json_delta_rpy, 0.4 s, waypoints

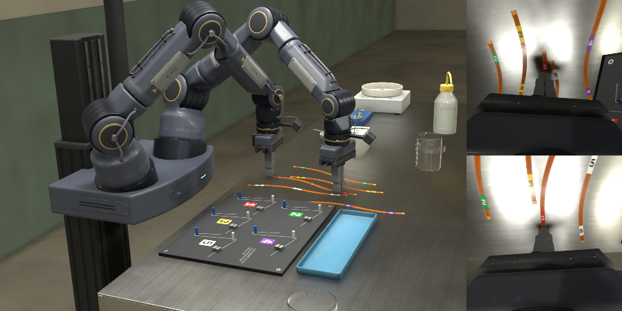R 348 146 862, 0 0 -100, 4 -100 0, 0. L 562 84 862, 0 0 -100, -23 -97 0, 0. Base. Camera 1001 -1479 1454, -41 86 -29, 91 41 -4

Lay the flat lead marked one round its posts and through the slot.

{"right": {"position": {"x": -2.4, "y": -7.0, "z": 27.8}, "rotation": {"roll": -0.2, "pitch": 0.2, "yaw": 1.5}}, "left": {"position": {"x": -0.6, "y": -0.6, "z": 26.2}, "rotation": {"roll": 0.0, "pitch": 0.2, "yaw": 1.5}}, "base": {"forward": 0.1, "left": -0.1, "turn_left": 0.0}}
